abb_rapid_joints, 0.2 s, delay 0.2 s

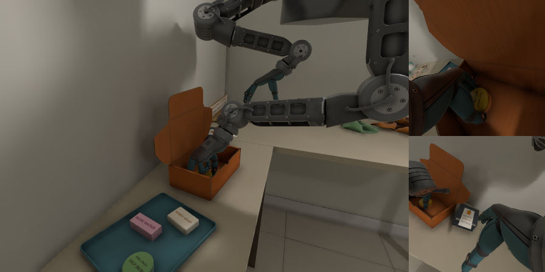R joints 68 -7 -139 135 -143 115 7, 133 -54 195, 6 12 -99, 89 -46 -1, 96, tips 15 -12 123, 21 106 124, 4 106 125, -13 107 122. L joints -11 14 -34 97 -30 -62 68, 381 134 19, 0 0 -100, -94 -35 0, 51, tips 14 -12 124, 24 -79 125, 6 -78 125, -10 -43 56. Torso joints 554. Base. Camera 454 733 419, -12 -91 -40, -99 13 0
T_ROB_R: MoveAbsJ [67.7,-6.6,-139.4,135.0,-142.9,115.1,7.1], vmax, fine, tool0;
T_ROB_R: g_MoveTo 96.0;
T_ROB_R: Set_thumb [14.9,-12.0,123.1];
T_ROB_R: Set_index [21.1,105.6,124.2];
T_ROB_R: Set_middle [3.9,106.3,125.3];
T_ROB_R: Set_ring [-12.5,106.7,121.6];
T_ROB_L: MoveAbsJ [-11.5,13.6,-34.4,96.5,-29.9,-61.6,68.2], vmax, fine, tool0;
T_ROB_L: g_MoveTo 51.3;
T_ROB_L: Set_thumb [13.7,-12.0,124.3];
T_ROB_L: Set_index [23.9,-78.7,125.1];
T_ROB_L: Set_middle [6.2,-78.0,125.4];
T_ROB_L: Set_ring [-10.1,-43.1,55.8];
Set_torso [553.6];
Set_base [0.0,0.0,0.0];

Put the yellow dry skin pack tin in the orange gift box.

T_ROB_L: g_MoveTo 74.0;
T_ROB_L: Set_thumb [15.3,-2.1,124.4];
T_ROB_L: Set_index [23.6,-91.1,125.2];
T_ROB_L: Set_middle [5.7,-92.0,125.5];
T_ROB_L: Set_ring [-10.1,-41.4,60.8];
Set_base [-0.1,-0.2,0.0];
